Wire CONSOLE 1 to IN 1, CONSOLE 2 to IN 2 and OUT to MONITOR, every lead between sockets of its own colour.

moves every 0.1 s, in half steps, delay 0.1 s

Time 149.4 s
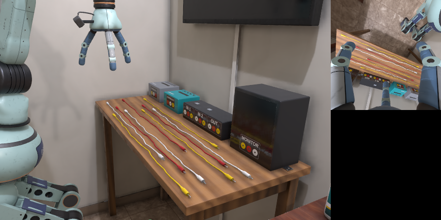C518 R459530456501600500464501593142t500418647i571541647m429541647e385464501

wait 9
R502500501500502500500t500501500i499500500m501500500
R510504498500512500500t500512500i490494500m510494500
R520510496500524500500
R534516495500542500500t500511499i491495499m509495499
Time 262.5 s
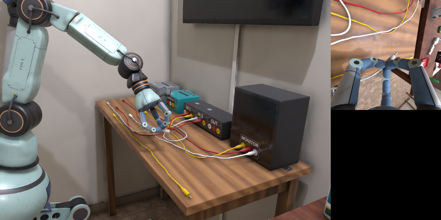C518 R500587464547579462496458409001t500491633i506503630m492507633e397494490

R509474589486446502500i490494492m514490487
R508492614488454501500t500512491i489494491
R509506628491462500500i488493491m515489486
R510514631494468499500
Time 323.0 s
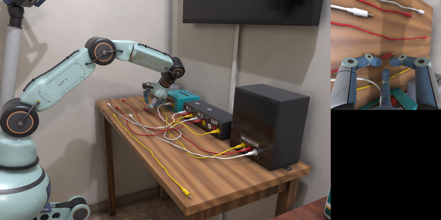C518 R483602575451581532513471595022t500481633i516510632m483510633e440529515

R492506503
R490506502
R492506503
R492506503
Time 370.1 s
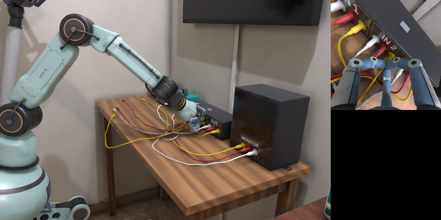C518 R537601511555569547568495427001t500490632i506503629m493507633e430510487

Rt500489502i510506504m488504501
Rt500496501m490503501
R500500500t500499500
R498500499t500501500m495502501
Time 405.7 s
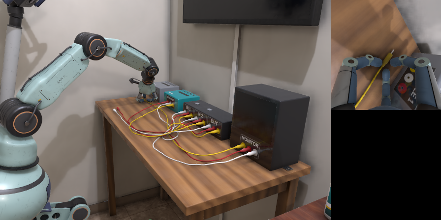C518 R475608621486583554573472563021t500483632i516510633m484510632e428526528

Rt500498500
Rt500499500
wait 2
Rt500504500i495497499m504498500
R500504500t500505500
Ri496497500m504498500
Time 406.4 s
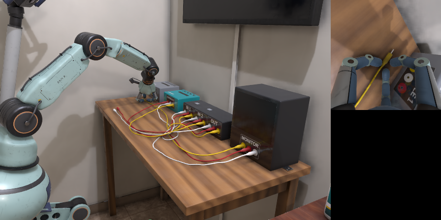C518 R475608621486583554573472563018t500483632i514509633m485509632e428526528

R500506500t500504500i496497500m504498500
Rt500504500i496497500m504497500
R501508503i496497500m504497500
R501508503t500499500i500499500m504497500
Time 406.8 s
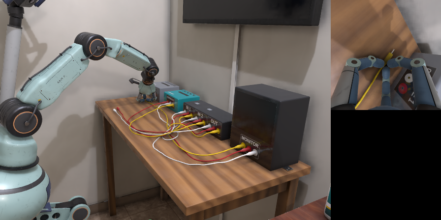C518 R475608621486583554573472563008t500488633i510506633m490506633e428526528

R501510503i501500500m504497500
Ri500501500m504498500
R500510500t500501499i498499499m501499498
Rt500504498i495497497m504498496
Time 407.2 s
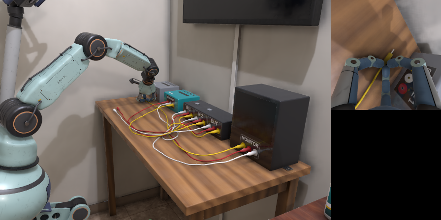C518 R475608621486583554573472562006t500487632i511506632m493504633e428527529

R500510500500500500500
Ri495497498m505497496
Rt500504498i495498498m505496495
Rt500504498i496498498m506495495
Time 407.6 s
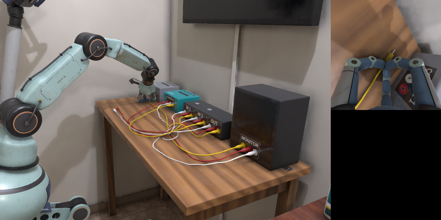C518 R475608621486583554573472562002t500489631i507503630m494505632e428527529

R501502503t500505498i495498498
R500488500i495498497m507494494
R497466496t500506497i494498497m508494493
R491434487500502500500t500507496i493497496m509493492
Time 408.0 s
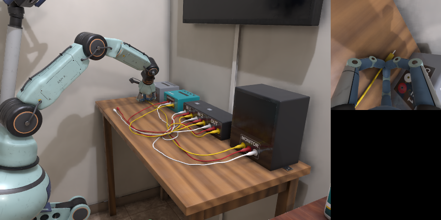C518 R475606621486583554573472562002t500489632i506503630m493506633e428526528

R487422482502508501500m510492492
R482434487504528502500t500508495i492497495m511492491
R479454496503546504500i492496495m512491490
R480476504504554506500t500509494i491496494m513491489
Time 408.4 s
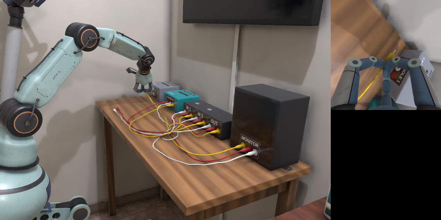C518 R472592618493582557581472551001t500490632i506502630m493506633e422517522

R484494510504556506500t500510493i490496493m514490488
R486500511504556504500i489495492m514490487
R483500512504556504500t500511492m515489486
R484500510504556506500i488494491
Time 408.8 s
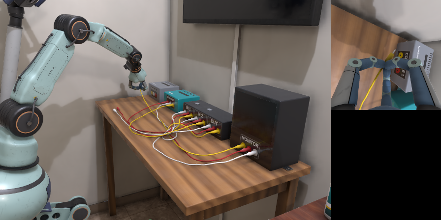C518 R469590620514580558596475512001t500490632i506502630m494506633e414510518

R484500510504556506500t500512492m516488485
R483500512504556506500t500512491i487494490m517488484
R483500512504556504500t500513491i486493489m517488483
R483500512504556504500t500514490i485493488m518487482
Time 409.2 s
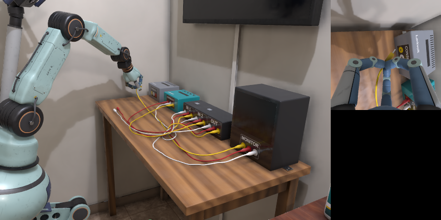C518 R466590622532580551594480472000t500490632i506502630m494506634e409507519

R484500510506556505500
R488502510504556504500
R495508513504552504500
R509520518503540504500
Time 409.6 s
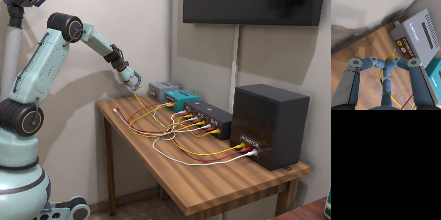C518 R463591624548580537576484437000t500490633i506502630m494506634e406509524

R522532518502528501500
R531538518502514501500
R532534516
R526524511
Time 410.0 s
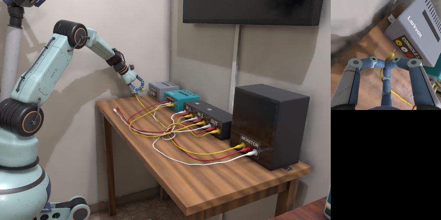C518 R468598628552580530564486425000t500491633i506502630m494506634e407515533

R516516508
R511508505
hold
hold
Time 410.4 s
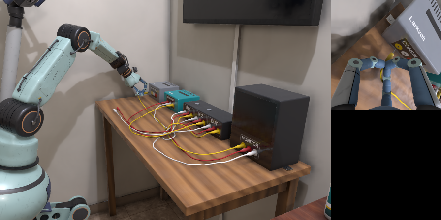C518 R472601629552580530564487425000t500491633i506502630m494506634e410519536

R500500500
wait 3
R502500501500502500500
R505498503499506502500
R508498506498506504500
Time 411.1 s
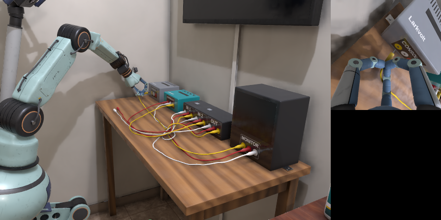C518 R472601629552580530564487424000t500491633i506502630m494506634e410519536

R508498506498504504500
R509500505499504502500
R508500502
R509500505
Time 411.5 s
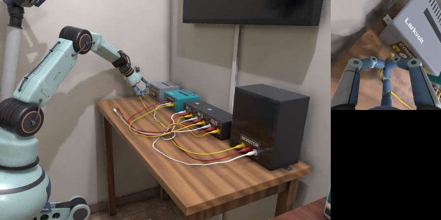C518 R474601630551581527561487422000t500491633i506502630m494506634e411521538

R509500505
R500500500t500514489i484492486m519486480
Rt500516487i482491484m521485477
hold
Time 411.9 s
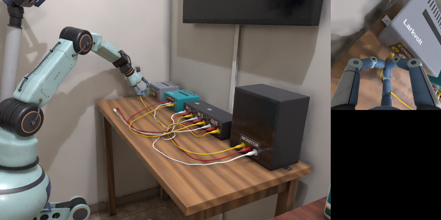C518 R474600631552581527561487422000t500490633i506502630m494506634e411522538

hold
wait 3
R498500499499500502500t500514489i485492487m518486481
R496500500498502504500
R496500498497504505500
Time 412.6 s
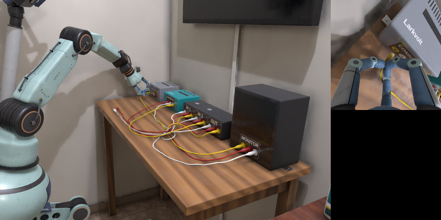C518 R474600631551582527561487422000t500491633i506502630m494506634e411522538

R498500499495504509500
R500500500495504511500
R500502500495504511500
R502502501495504509500
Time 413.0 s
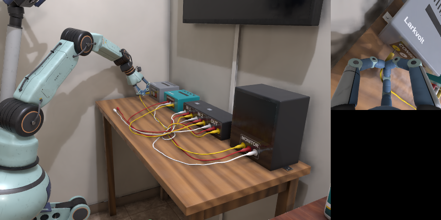C518 R474601630547585523560489421000t500490633i506502630m494506634e411523539

R505500503496504507500
R509500505
R511500505499500502500
R500500500500500500500
